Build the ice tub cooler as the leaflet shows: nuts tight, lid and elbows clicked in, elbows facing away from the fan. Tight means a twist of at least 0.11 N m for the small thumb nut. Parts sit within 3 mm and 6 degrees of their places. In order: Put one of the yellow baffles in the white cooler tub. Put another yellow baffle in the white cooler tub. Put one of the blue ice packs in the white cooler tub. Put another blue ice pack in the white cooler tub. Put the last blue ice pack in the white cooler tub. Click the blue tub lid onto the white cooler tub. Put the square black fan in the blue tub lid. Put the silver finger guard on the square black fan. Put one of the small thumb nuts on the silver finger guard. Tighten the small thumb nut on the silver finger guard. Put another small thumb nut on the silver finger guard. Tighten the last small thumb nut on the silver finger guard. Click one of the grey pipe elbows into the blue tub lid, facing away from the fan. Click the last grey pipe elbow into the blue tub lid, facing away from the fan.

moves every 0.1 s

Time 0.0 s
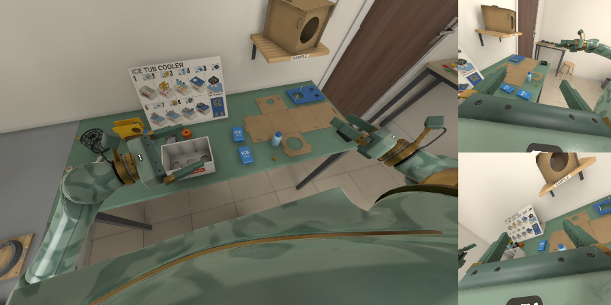C559 R581582328445507583579538549110e606583210 L477581305583513554553509416110e404604215

hold
R500502500 L500502500
R500507500e498508500 L500507500e492503502
R500515500e497516501 L500515500e487509504
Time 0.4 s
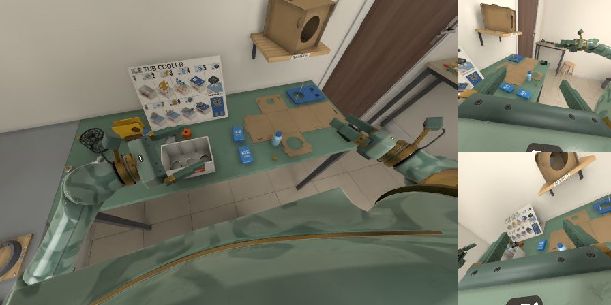C559 R581583327445507583579538549110e606582210 L477581305583513554553509416110e403602215

R500521501e496521501 L499522501e487515504
R499526501e494523501 L499526501e490517501
R500527500e493524501 L500527500e492517500
R500524499e494522501 L500523499e494518501
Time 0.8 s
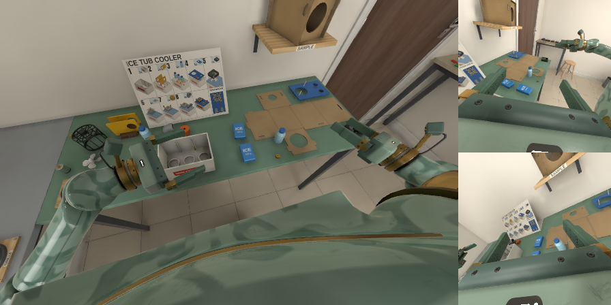C559 R581584325445507583579538549110e604584208 L477583303583513554553509416110e399601213

R500521500499500500500e496520501 L500521500499500500500e494518502
R500520500e496519501 L500520500e495518503
R500520500e496519501 L500520500e495518502
R500519500e496519501 L500519499e495519502
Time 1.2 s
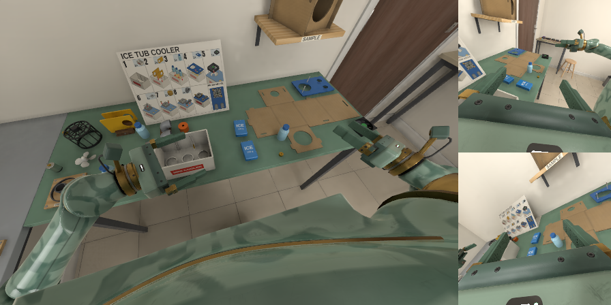C559 R582584322445508583579538548110e603582205 L478583300583513554553509416110e398598211

R500520500e495520501 L500520499e495519502
R500521500e494521501 L500521500e495519502
R500520500e494520501 L500520500e495519503
R500516499e495519501 L500516500501500500500e495519504
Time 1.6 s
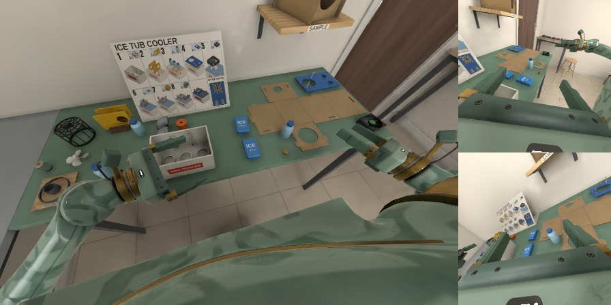C559 R583584319445508583579538548110e602583203 L479583297583513554554509416110e397598209

R500510499501500500500e496516500 L501510499e496516505
Re497508500
L500500499
hold
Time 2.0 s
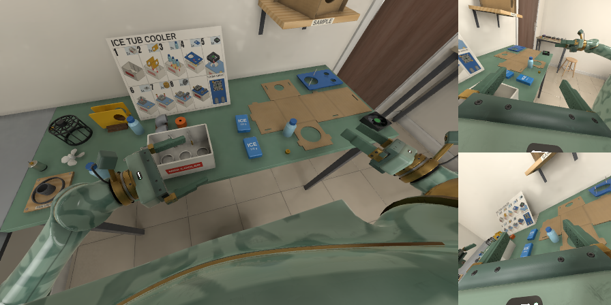C559 R584582317445507583579538549110e601582201 L480581295583513554553509416110e396598208

hold
hold
hold
B504499500
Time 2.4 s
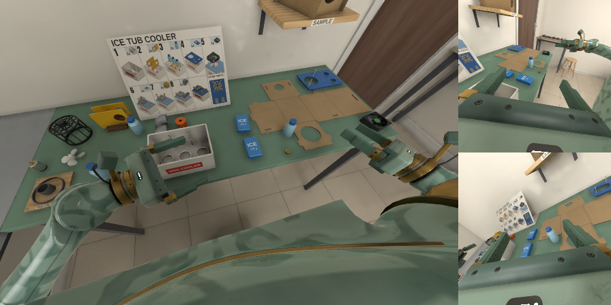C559 R584582318445507583579538549110e601582201 L480581295583513554553509416110e396598208

B511499500
B518498500
B524497500
B529496500
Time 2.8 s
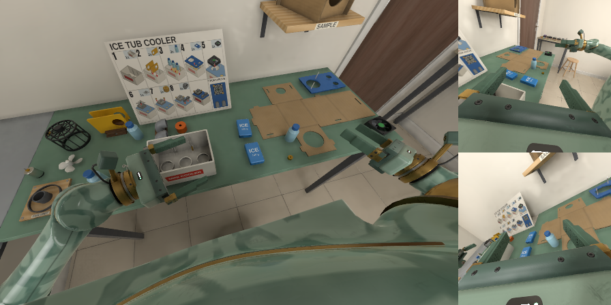C559 R584582318445507583579538549110e601582200 L480581295583513554554509416110e396598206

B533495500
B534495501
B533496501
B532496500
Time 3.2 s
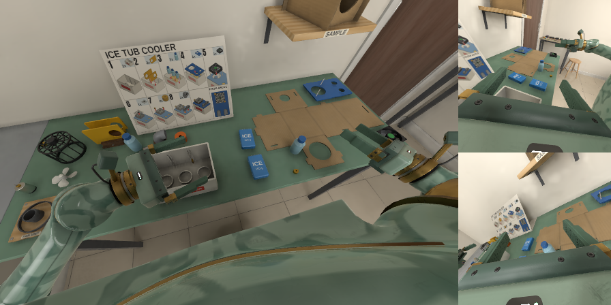C559 R584582317445507583579538549110e601582199 L480581295583513554553509416110e396598206

B529496500
B523497500
B517498500
B510499500
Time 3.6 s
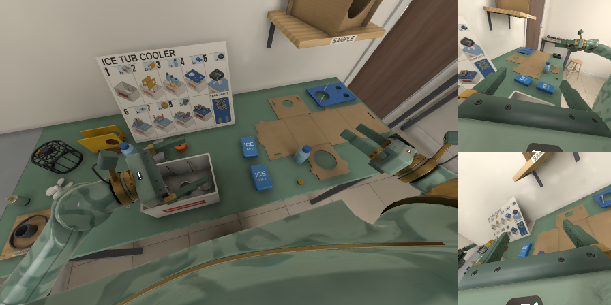C559 R584582317445507583579538549110e601582200 L480581295583513554553509416110e396598207

hold
hold
hold
hold
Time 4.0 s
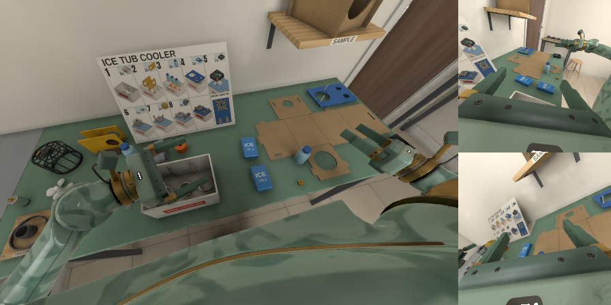C559 R584582318445507583579538549110e601582201 L480581295583513554553509416110e396598208

R500500500
hold
hold
hold
L488504507498501504460
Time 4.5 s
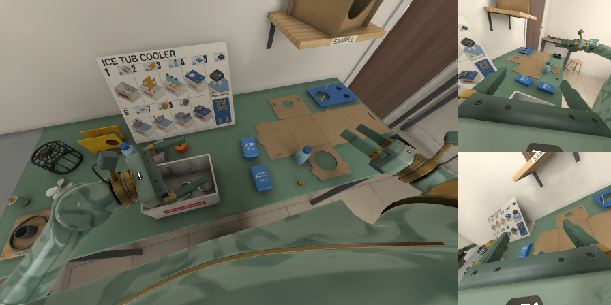C559 R584582317445507583579538549110e601582201 L479581295583514554553509416110e396598208

L475509515495502509460
L461513523493502514460
L453515527492502518460
L448515527491503519460
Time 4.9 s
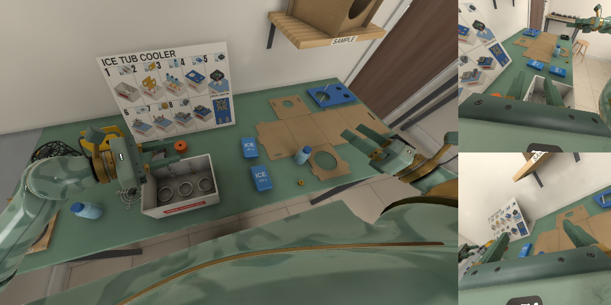C559 R584582317445507583579538549110e601582201 L462587304579537548548511413028e385588216

L446514526490503518485
L444512525491503518500
L443511523491504518500
L443509521491504518500
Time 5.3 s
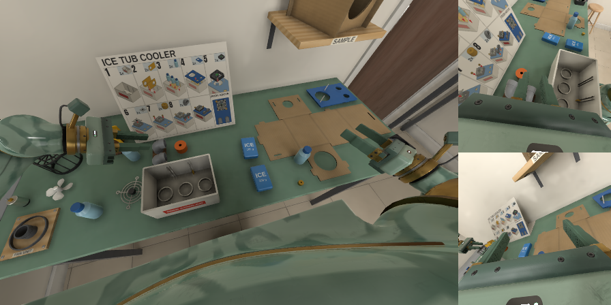C559 R584582317445507583579538549110e601582201 L438592315569562537540510409024e377574226

L442507520491504517500
L441505519492504517500
L441504517492503517500
L440502517491503517500
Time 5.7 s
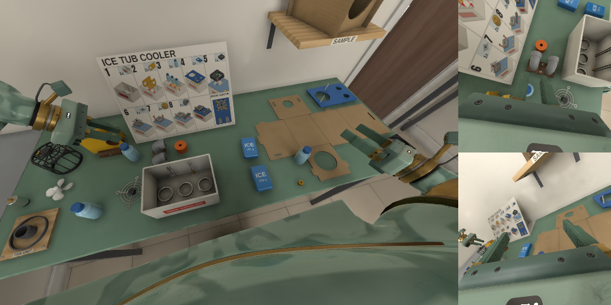C559 R584582317445507583579538549110e601582201 L413594322554581524533506406024e374563236

L440500516491504516500
L441499516492504516500
L444501514492504515500
L458508510494503512500
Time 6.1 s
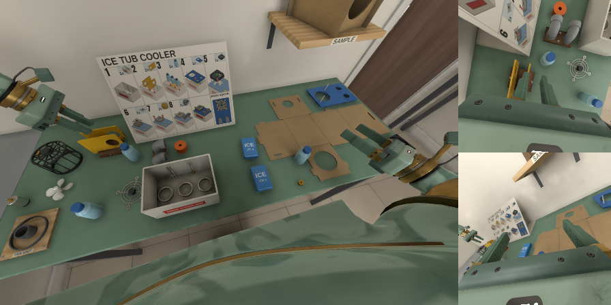C559 R584582317445507583579538549110e601582201 L389594328537592511526501404024e375551248

L476516506497502508500
L490514503
hold
hold
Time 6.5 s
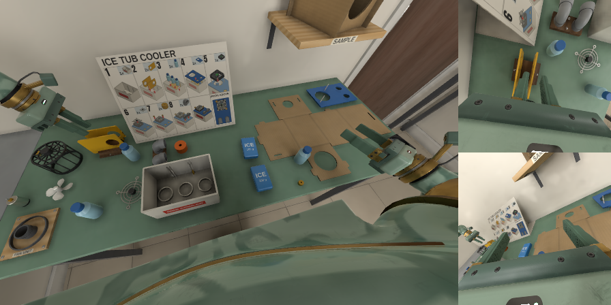C559 R584582317445507583579538549110e601582201 L385598329533594509525500403024e377550252

hold
hold
hold
L499509500499499500500
L499519500
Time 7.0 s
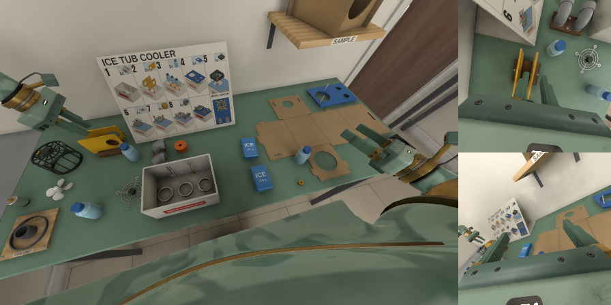C559 R584582317445507583579538549110e601582201 L384599329532594508526500403024e377550252

L499523500500499500500
L499522500
L500520500
L501518500
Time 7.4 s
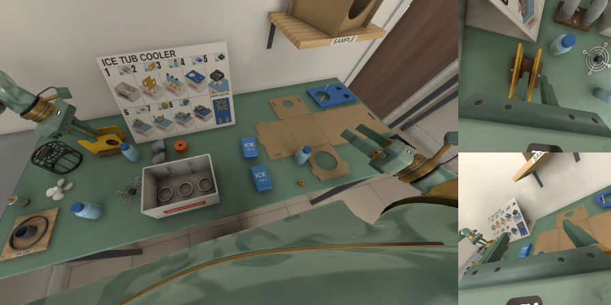C559 R584582317445507583579538549110e601582201 L384609329532594509527500404024e379555253

L500515500
L500512500
L500507500
hold
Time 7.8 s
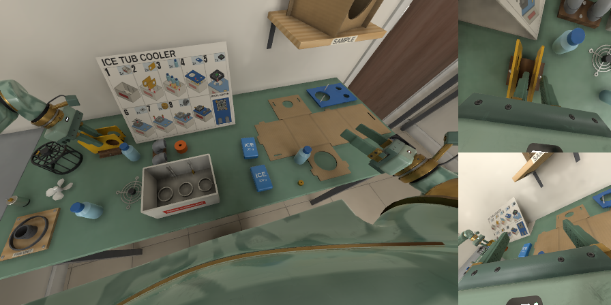C559 R584582317445507583579538549110e601582201 L384615329532594508526500404024e380557253

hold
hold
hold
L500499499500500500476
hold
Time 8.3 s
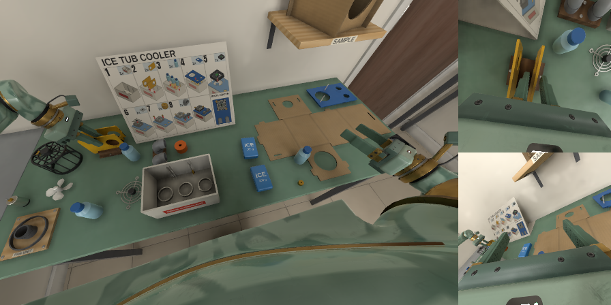C559 R584582317445507583579538549110e601582201 L384614329532594509526500404006e379557253

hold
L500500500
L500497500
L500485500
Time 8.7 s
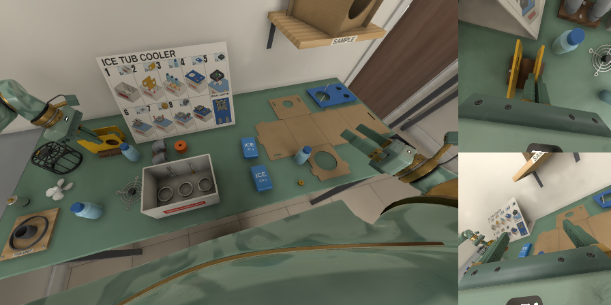C559 R584582317445507583579538549110e601582201 L384614329532594508526500404003e379557253

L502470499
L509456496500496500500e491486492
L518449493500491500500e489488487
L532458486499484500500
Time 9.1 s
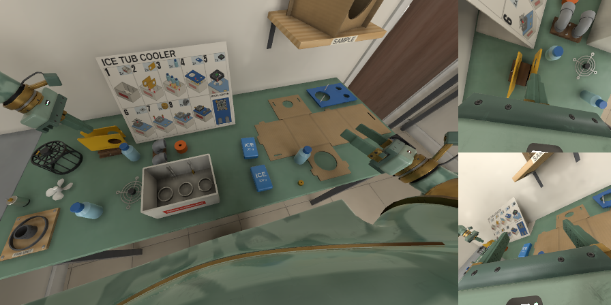C559 R584582317445507583579538549110e601582201 L389595327531594512536501407000e376551249

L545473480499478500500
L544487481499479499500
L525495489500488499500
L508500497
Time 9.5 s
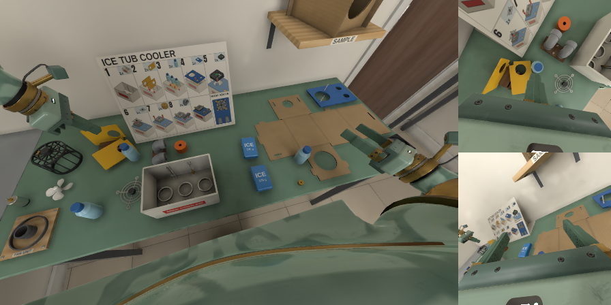C559 R584582317445507583579538549110e601582201 L403590322527594519556501417000e372553242

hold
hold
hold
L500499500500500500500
